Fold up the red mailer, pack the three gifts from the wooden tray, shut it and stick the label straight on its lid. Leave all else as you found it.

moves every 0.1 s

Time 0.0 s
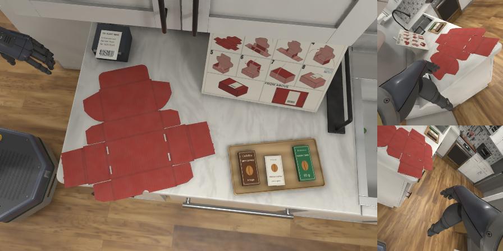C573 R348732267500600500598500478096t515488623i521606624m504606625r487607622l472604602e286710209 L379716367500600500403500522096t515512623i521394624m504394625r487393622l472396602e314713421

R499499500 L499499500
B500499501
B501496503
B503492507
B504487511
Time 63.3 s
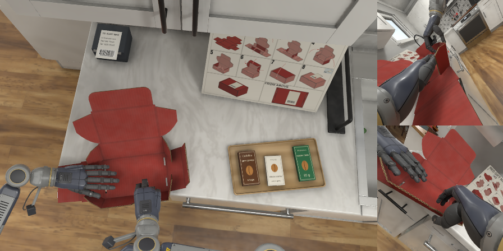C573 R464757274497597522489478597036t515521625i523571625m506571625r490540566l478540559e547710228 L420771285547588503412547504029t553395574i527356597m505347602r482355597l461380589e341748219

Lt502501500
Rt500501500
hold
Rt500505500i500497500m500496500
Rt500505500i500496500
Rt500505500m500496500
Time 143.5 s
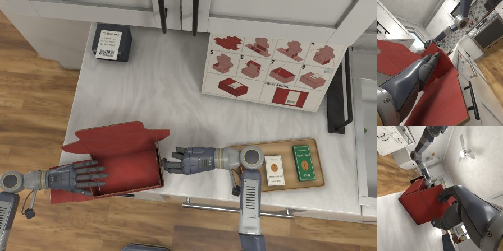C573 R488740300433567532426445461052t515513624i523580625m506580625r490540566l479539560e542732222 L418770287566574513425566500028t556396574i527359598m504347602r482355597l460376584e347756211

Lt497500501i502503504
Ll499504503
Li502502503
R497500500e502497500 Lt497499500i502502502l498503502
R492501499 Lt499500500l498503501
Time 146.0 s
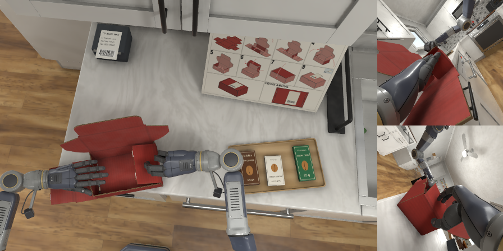C573 R474747298433567532426445461052t515513624i524579625m506580625r490540566l479539560e538737222 L417771287566574511425567498030t555396574i526356596m504347602r482355597l459375583e347756211

R490507498i500502500e498502501 L503507497501501503500t498499500i504507507l501503504
R491507498 Lt495498500i504508508l501504505
R494505499 Lt496499500
Li505504503l500505506
Li505502502
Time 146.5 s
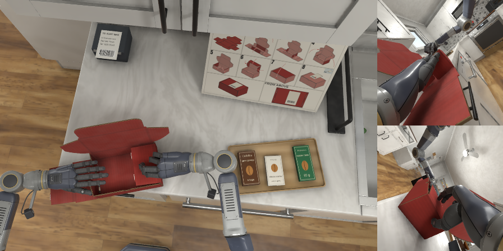C573 R470749298433567532426445461054t515512624i524581625m506580625r490540566l479539560e537739222 L417771287566574511425566498027t554395574i526360600m504347602r482355597l460376584e347756211

Rt500501500 Lt499500500i505502501
Ri500500501 Li504501501l500505505
Ri500497501m500497501 Li504502502l500505505
R498500499500500499500i500495500m500495500 Li503501501l500505505
R496500500501501497500 Lt498500501
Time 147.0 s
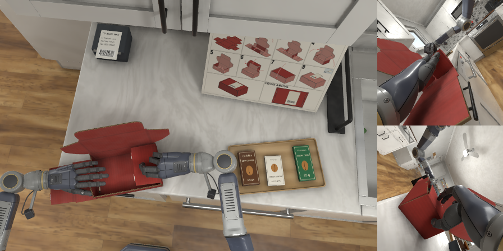C573 R470749298434568532426445461053t514512624i523580626m506578626r490540566l479539560e537738222 L418771287566575511425566499028t555396574i528358598m504347602r482355597l460377585e347756211

R496503501501503495500i500495500m500495500
R498506501501504493500t500501500i500495500m500495500 L502507498l500505505
R499508501501505492500i500495500m500495500 Li502502503
R500507502501505492500i500500499m500495500 Li502501503
R501506502501504494500i500501500m500495500 Ll499503504
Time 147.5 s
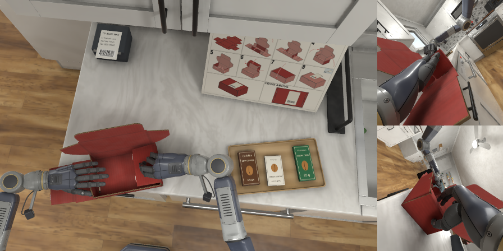C573 R469752299445575537417456466047t514512624i524576625m506571625r490540566l479539560e539738220 L418771287566574511425566499030t554396574i527355595m504347602r482355597l461378586e347756211

R502505502501503495500m500495500 Li502504505
R502506501500502497500m500495500 Lt498499500i503504505
R503506501500502498500t501509500i500496500m500497499r500500499l500500499
R504506501500501498500r500500498l500500498 Li503504505l499503503
R504505501500501498500r500500497 Lt500499500l499504504
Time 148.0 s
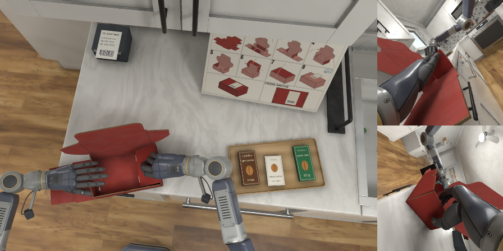C573 R471755299451578540413461468040t515518624i524576626m506569626r490540566l478539559e540738220 L417770287566574511425566499031t554396575i527353593m504347602r482355597l460377586e347756211

R504505502500501498500l501500498 Lt501500500l499503503
R505504502e503497500 Li503506507l499503503
R505504502r500501499 Lt501500500
R506503502t500506499i500494499m500492498 Lt501500500i503506507
R505502501t500507499m500491498r500501499l500500499 Li503506506
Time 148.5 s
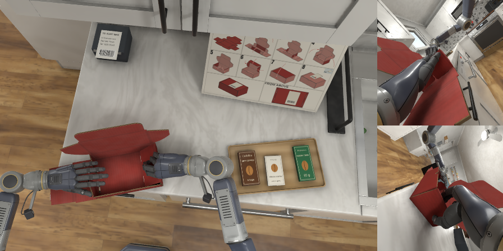C573 R472757300453578540412463469036t515522624i524575625m506569625r490541563l479539557e541737219 L417771287566574511425566499030t556396575i527355596m504347602r482355597l460377585e347757211

R504502501t500508499i499493499m500490498r500500499 Li503507507
R504501501t500507499i499494499m499490498r500500499 Lt501500500
Rt500507498i499494499m499489497r500500499l500501499 Lt499500500i503506505
R502501501501502496500t500507498i500494499m499489497 Lt499500500i503504504
R500502501502505491500t501507498i500494499m500489496r500501499 Lt499500500
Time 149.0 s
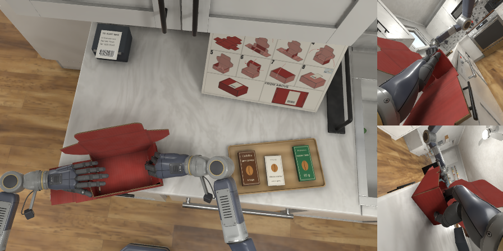C573 R473758300455579541411465470018t515531622i523566624m506563625r490541562l479540556e541737219 L418771287566575511425566499028t557397574i527360599m504347602r482355597l460377585e347757211

R498503501502506489500t501508499i500495500m500489497l500500499 Lt499499500i503502503
R498504501501506489500t501509498i500495500r500500499 Lt498499500
R500504501500504493500t502512497i499495499m499489497r500500499 Lt500499500
Rt502514496m499488496
R502505502500500499500t502515495i499495498r500500499l501500499
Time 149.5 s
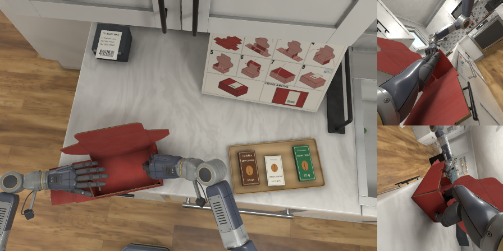C573 R472758300470584545405479476016t515531623i523563624m507561625r490541561l478540555e543734219 L417771287566575511425566499029t556396574i527358598m504347602r482355597l460377585e347756211

Rt502516495 Lt501501500
Rt502517494i500494498m499487495r499501499 Lt501500500i502504504
Lt499500500
R501503501t503518494i499493498m499486495r500501499l500501499 Lt499500500
R501501501t503519493i499492498m499485494r500500499 Li502504504
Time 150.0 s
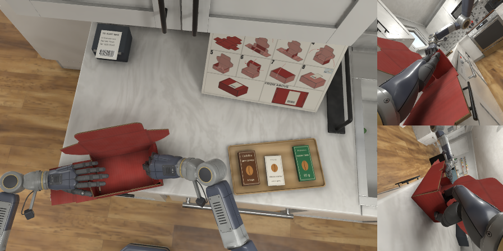C573 R472758300470584546405479476015t516532623i523563624m507561625r490542559l479541554e543734219 L418771287566575511425566499028t555396574i527358598m504347602r482355597l460377585e347757211

R501500501t503521493
R501499501t503522491i499491497r500500499l500500499 Li502503504
Rt502523491m498484493
Rt502524490i498491497r500501499
R501499500 Li503502503
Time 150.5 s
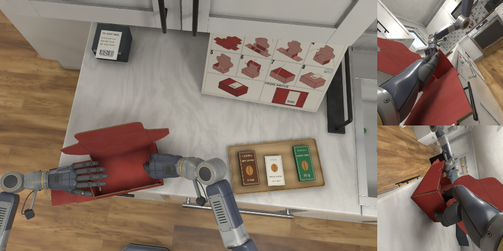C573 R473758301470584545405479476014t516532623i523562624m508560625r490542558l478541553e543734220 L418771287566575511425566499029t555396574i527357597m504347602r482355597l460377585e347757211

Rt503526489i499490497m497483493r500501499l500501499
Rt503527488m497483492
Ll499503503
Rt503529487i498489496m498482491r500500499
hold
Li502506507
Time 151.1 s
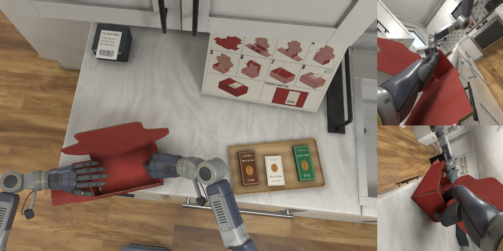C573 R473757301470584545405479475014t515532623i523561624m506560626r490543557l478542552e543734220 L418770287566575511425566499030t555396574i527355595m504347602r482355597l460378585e347757211

R501500500
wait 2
R501502500t503525489i499491496m499483492r499500499l500500499
R501505500t502518493i500494498m499487494e501499499
R501507499t502513496i500497499m499490496
R501509499t502510497i500499500m499491497 Li503505505
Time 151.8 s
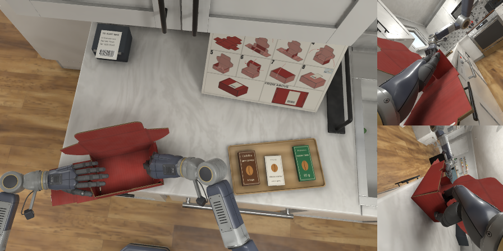C573 R473758301470583546405479476015t515532623i523562624m507560625r489543556l478542551e543734219 L418770286566575511425566499030t555396574i527356596m504347602r482355597l460378585e347756211

Rt502507498i501500500m499492497 Ll499502502
Rt503505499m500493498
Rt503504499i501500500m499493498
R501507500t503503499m500494498
Rt503507498i499499499m500492497r500500501l501500501 Li502504504
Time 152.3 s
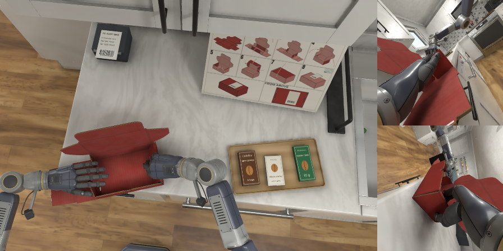C573 R473759301470584546405479476017t515530623i524564624m506561626r489543556l478542551e543734219 L417771286566575511425566499029t555396574i527357597m504347602r482355597l460377585e347756211

Rt504518494i498493498m500487495
Rt505529488i498487496m499481491
R501503500t505529488i498487496 Li502502503l499503504
R501500500t505530487i498486495m498479490r500500499
R501498499
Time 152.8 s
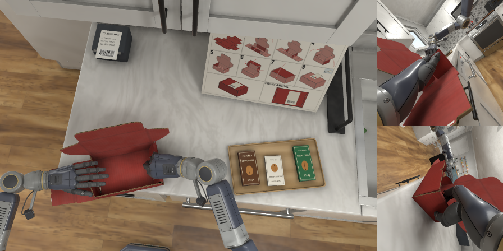C573 R473759301470584545405479476015t515532623i523562624m506561626r490543557l478542552e543734219 L418771287566575511425566499030t555396574i527356596m504347602r482355597l460376584e347756211

R501497499l500500499 Ll499503503
R501496500r500501499
hold
Li502505505l499504504
Ll499504505
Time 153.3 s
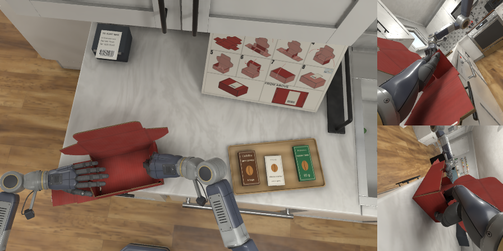C573 R473758301470584545405480475014t514532623i523562624m504560626r490543556l478542551e543733220 L418771287566575511425566499029t555396574i527357597m504347602r482355597l460377584e347756211

hold
Li502504505
Li502502503l499505505
Rt506531485i499486495m501479489 Ll499506506
R502499500499501504500t506533485i499485495m501478489
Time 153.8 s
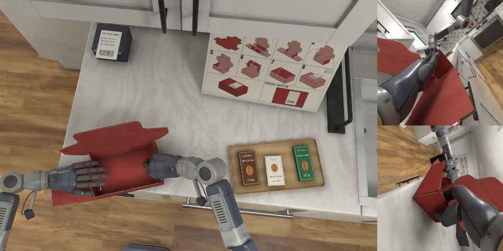C573 R473758301470584545405479475014t514532623i523562624m503560626r490543556l478542551e543733220 L418771287566575511425566499030t555396574i527356597m504347602r482355597l460377585e347756211

R502499500498501508500t506533484 Ll499504504
R502499500498501510500i498485494
R502499500498500510500t507533484m501477488
R502499500498500509500
R501499500498500509500
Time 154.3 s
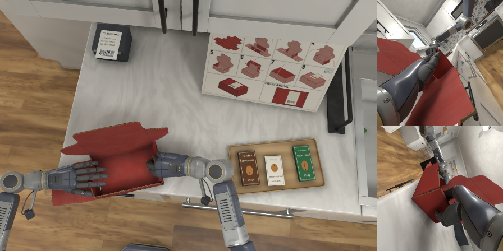C573 R473757301456579542410463477010t515535622i523559623m507559626r490543556l478542551e541738218 L418771287566575511425566499030t555396574i527356597m504347602r482355597l460377585e347756211

R501499499498500509500
R501500499498500509500
R499500499498500506500t506532485i498489496m497477488 Ll500503504
hold
Ll500504504
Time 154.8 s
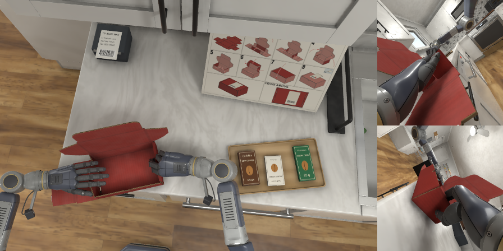C573 R474757301448576540414453478005t514537622i523555623m507557626r490543556l478542551e539741217 L418771287566575511425566499030t555396574i527356597m504347602r482355597l460376584e347756211

Ll500503503
Ll500503503
Rt507532484m498476486 Ll500504504
R498499498500500500500t507528487i499491497m498478487
R497500499501500495500t506524490i499494498m498480489e504493503
R496502500502499490500t506520492i499496499m499482490 Li502504504l499504504
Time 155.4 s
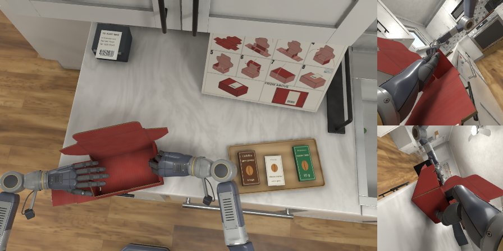C573 R474758301451577541413456478005t515536622i523555623m507556626r490543556l478542551e540740217 L418771287566575511425566499030t555396574i527356597m504347602r482355597l461377585e347756211

R495502500503499489500t506518493i499497499m498483491 Ll499504504
R495502500503499489500t505517494i500498499m499485492 Li502504504l499504504
R496502500503499488500t506517494i500500499
R495503500503499488500t506516494i500501500m502488493 Li502504504l499505505
R496506500t505515495m502488494
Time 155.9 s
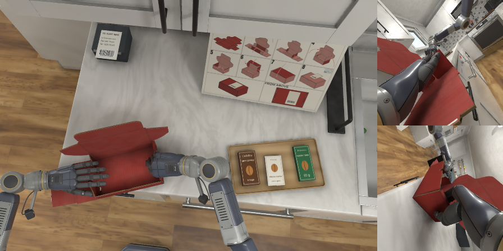C573 R473759302467583545406477474006t515534623i522555623m504554625r490543556l478542551e542734220 L418771287565575511425566499029t555396574i526358598m504347602r482355597l460378585e347756211

R497509500m501489495
R497512499499500499500i500498499m499490495 Li502503504
R497515499e499501501
R497515500t505513496i500498500 Li503503503
R497517499t502514496 Li503502502l500504505
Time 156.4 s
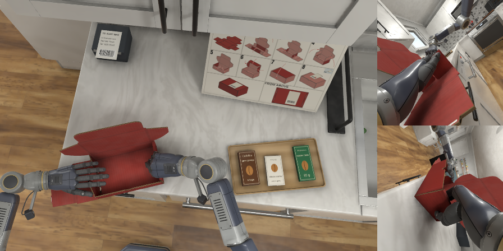C573 R473760302469583546406479474005t515535623i523555623m506554625r490544555l478542551e542734220 L418770286566575511425566499029t555396574i526358598m504347602r482355597l460379586e347756211

R497517499
Rt502514496m500490496 Li503501501l500503504
R498516500 Li503502502l500503504
Ll500503503
Li503502503l500505505
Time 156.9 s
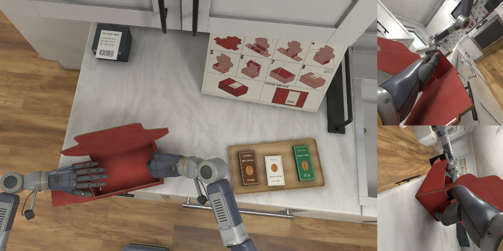C573 R473761302468583546406478474005t514534623i523554623m507554626r490544555l478542551e542734220 L418771286566575512425566499029t555396574i526358597m504347602r482355597l460376584e347756211

Li503502503l499507507
Ll498507507
Li503502502l499503503
R498515500t503517494i499497499m498489494 L502507500l499502502
R498512500t504524490i499494497m498485492 L500499500i504501501l499502501
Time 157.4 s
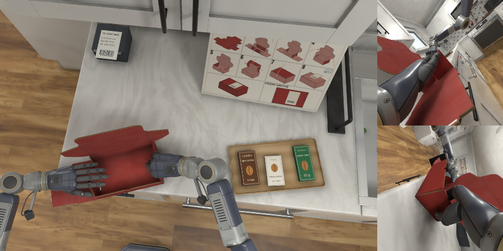C573 R473761302468583546406478474005t514534623i522554623m507554626r490544555l478542551e542734220 L418770286566574512425566500029t555396574i527358598m504347602r482355597l461378587e347757211

R497507500t504525490i499493497 L497489501498501503500l499502501
R497503500t505527489i499492497m500483491 L487486503498502505500i502500500l499501500e486485510
R498500499 L478488504498504507500i498499499l499498497
R499499495500503499500 L473491504498505508500i497498498l500496495
R501499489500506500500i498490496m501482490 L474491503498505508500
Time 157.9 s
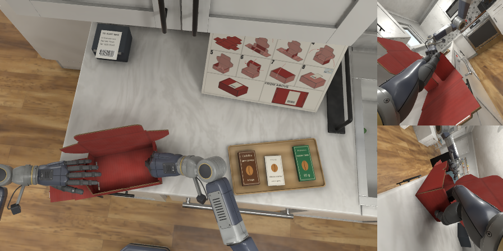C573 R472760302470584545405480475004t515536623i523555624m504555626r490544556l478542551e543734220 L409765288558581506419558502029t555396574i528357598m504347602r482355597l461381590e341749216

R503500486500507500500 L474491502498505509500l500496495
R504500486500507500500 L475491503499505509500i499500500e488476515
R503500487500507500500t501518493i499493497m498484492 L475492504499505508500l499497496e489476515
R503500487500507500500t501516494i500494497m497485492 L475493504498505508500
R503500487500508500500 L475494504498504508500
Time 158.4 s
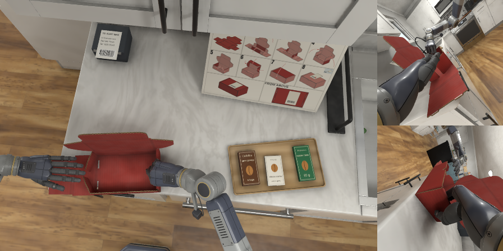C573 R474760295477584548403480488004t515536623i523555624m505555627r490544556l478542551e547737211 L394761290545589499411545509030t555396574i527357597m504347602r482355597l461380588e335738223

R503500488500508501500e507503485 L475496504499504509500
R502500488500507501500t503520492i499492497m504487493 L477503503499502509500
R502500487500507500500t501517494i498492497m504490495 L479511503499500508500
R503500487500507500500 L482518503500498507500
R503500488500506500500m502488493 L486520502501497507500e498498498
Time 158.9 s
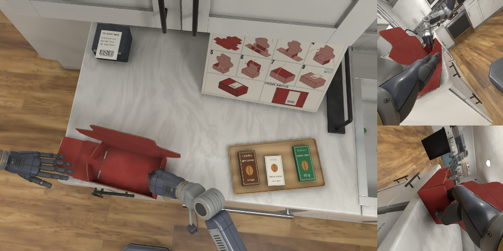C573 R476760289484584551402479502005t515536623i523557624m504554627r490544556l478542551e550739202 L382765293531595496406532510030t555396574i527357597m504347602r482355597l461379588e333732226

R502500493500504500500 L493513500
R501500497 L498504499
hold
Rt501518493i499491496m501486492
Rt502520492i499489496m501485492
Rt502523490i499488495m501484491
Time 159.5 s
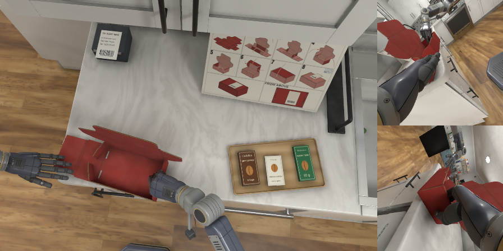C573 R476760287486584552402480506004t515536623i523556624m504554626r490544556l478542551e551740200 L379768293528596497404528508030t555396574i527357597m504347602r482355597l461379588e332732225

Rt502521491i498489495 L501498499
Rt500516494i498492497m501487493
Rt500517494m498486492
Rt500520492i498490496m497484491
Rt501523490i498488495m498483490
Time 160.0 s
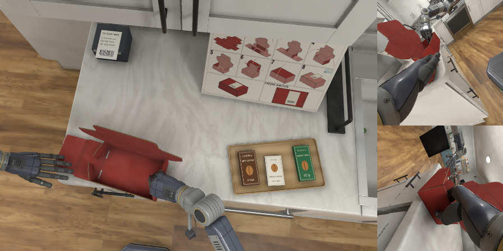C573 R476760287486584552402480506004t515536623i523556624m505554626r490544556l478542551e551740200 L380768293528596497404528509030t555396574i527357597m504347602r482355597l461379588e332732225

Rt502520492i499490496m502486493
R500500499500498500500t502522491i498489495m498483490
R500500499500495500500
R501499500500493501500i498489495m502486492
R501500499500491501500m499484491
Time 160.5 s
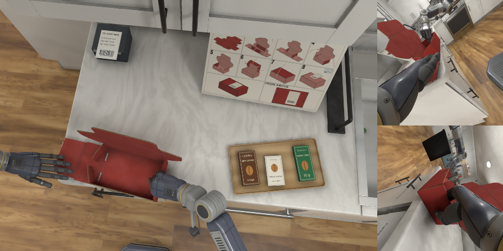C573 R476760287481584550402479498004t516536623i523556624m507553626r490544556l478542551e550740201 L380768293528596497404528509030t555396574i527357597m504347602r482355597l461379588e332732225

R501500499501490500500t501522491m498484490
R501500499500490500500
R501500499500491500500
R501500500500492500500
R501500500500493501500
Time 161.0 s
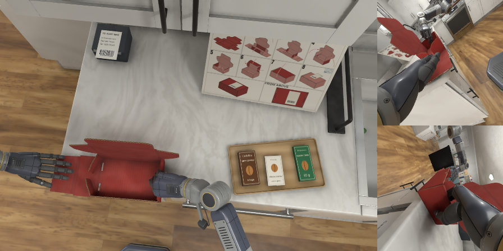C573 R476760287473584547404480481004t516536623i523556624m506553626r490544556l478542551e549739205 L380768293528596497404528508030t555396574i527357597m504347602r482355597l460379588e332732225

R501500499500494501500
R501500499500496500500e501496505
hold
hold
R500500499t501526489i498488495m498482489
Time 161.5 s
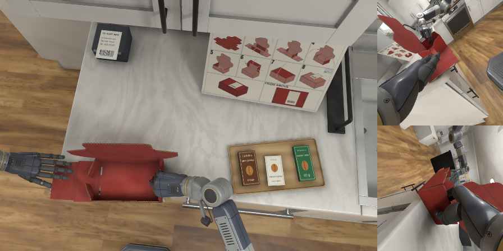C573 R476760287471584545405480477004t516536623i523556624m506553626r490544556l478542551e549737207 L380768293528596497404528508030t555396574i527357597m504347602r482355597l460379588e332732225

Rt501522491i499490496m499484491
hold
R500500499500501501500t500517494i499492497m499487493 L502502496500499500500
R500502500500505501500t500506498i499497499m501495497 L512513485500496500500
R499504501500510500500t500499500i499501500m502500500 L523523475500493500500l500500499
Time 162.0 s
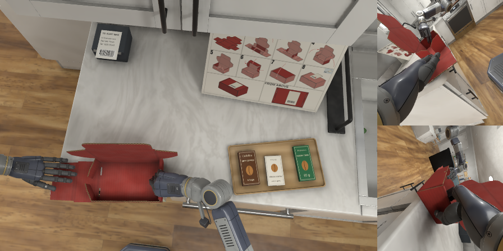C573 R476760287473584547404479482005t516535623i524556624m506554627r490544556l478542551e549738206 L383772289528596498404528505030t555396574i527357597m504347602r482355597l460379587e332735222

R499506501500512500500t500498500i499502500m501502500 L529519478500494500500e503522475
R499508502500511500500t501497500i500504500m501503500 L530511487500496500500e504513488
R500508502500507500500t501496500i500505500m500504499 L529506495l499497496e505507499
R500508502499503499500t500487501i500513501m500517499r500500504l501498504 L529503499
Rt499478501i500521501m500523499r500498505l500499503 L527503501
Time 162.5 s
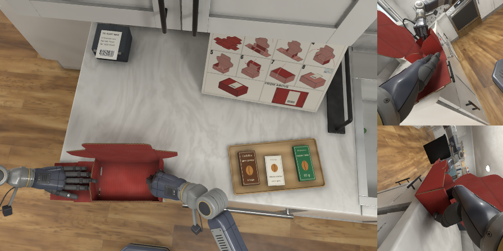C573 R476760288479583551402479495025t516526624i523566625m507565626r490544556l478541552e550740202 L399777284528596500404528499030t555396574i526357597m504346601r483356597l460380588e334742216

Rt499474501i500527501m500526499r500497509l501498506 L525506500i500499499r500499500
R501508501t499473500i500528500m500527499r500497512l500499503 L517513499
Rt500475499i500526499m500527500r500498512l501498503 L507518500i501499499r500500501
Rm500520500r500499511l501499503 L501513500i501501500
R498507501497499499500r500500510
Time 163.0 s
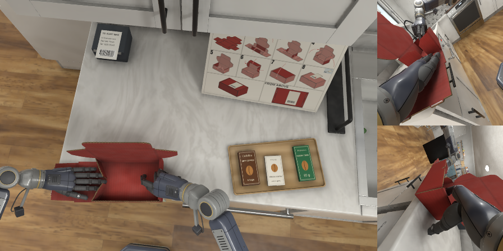C573 R477760288479583552402478495096t515489623i523605625m507605626r490539565l479538558e550740202 L405781284531595501405531499033t555396574i526354593m504343597r482353595l460378587e338746216

R497493500491499499500r500501509 Li501503503m501504505r500503504l500499498
R496477498484498499500i500501500r500502508l500501501e507471526 Li501502503r500504504l500499497
R496465497483498499500r500502501e507463530 Li501502502m501505506l500499497
R495462495483499499500r500502497 Li500503504m500506507r499505505l499499497
R483469496484498501500r500500494 Li500504505l499499497
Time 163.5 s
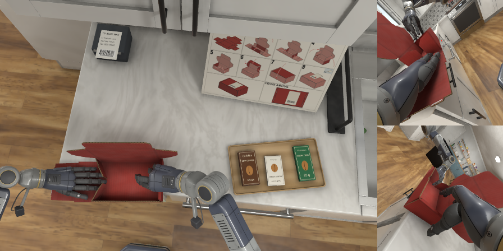C573 R474746286479594526402478499096t515488623i523605625m507606625r490541571l479539559e552726213 L405781284532595501405532500033t555396574i527354593m505343598r483353594l461378586e338747216

R469478500484497503500r500499495 Li500505506m499506508l499499497
R458489503486497503500e478484535 Lm500507508r499504505l499499496
R454497503489498503500 Li500505506m500508509
R454507503492499502500r500500499 Li500505506m500509510r499505506l499499496
R456515502495499502500 Lr499506506l500500501
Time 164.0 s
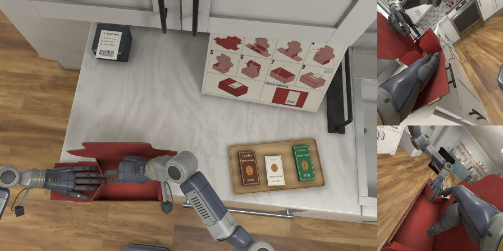C573 R450744286473596504404473500096t515488623i523605625m507606625r490540566l479539559e540720231 L405781284533595501405533500032t555396574i527355595m505344599r483354595l460376582e338747216

R456518502496500501500e474505518 Li500506507m500509510r499506507l500499501
R459517502497500501500e475503516 Li500506507m500510511l500500502
R475510501499500501500 Li500507507r499506507l500501502
R492504500 Lm500511511
Lm500511511l500500499
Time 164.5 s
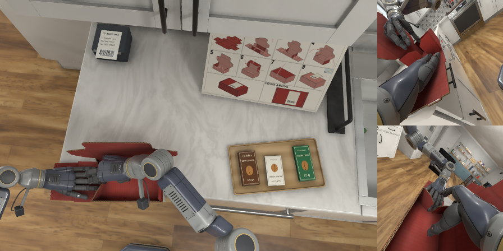C573 R436750287472596500404472501096t515488623i523605625m507606625r490540566l479539559e530722237 L405781284533594501406533500030t555396574i527356596m504345600r482355597l460377585e338747216

Li500506507m500511511
Li500507507m500511511r499506506
Ll500499499
Li500506507m500511511
Li500506507m500511511
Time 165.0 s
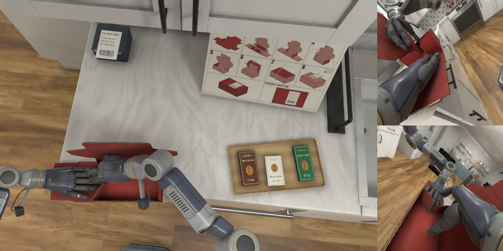C573 R437750287472596501404472501096t515488623i523605625m507606625r490540566l479539559e530722237 L405780284533594501406533500030t555396574i527357597m504346601r482355598l460377585e338747216

Lm500511512l500499498
hold
Li500506506r499505505
Lm500511511l500499499
hold
Lr499504505
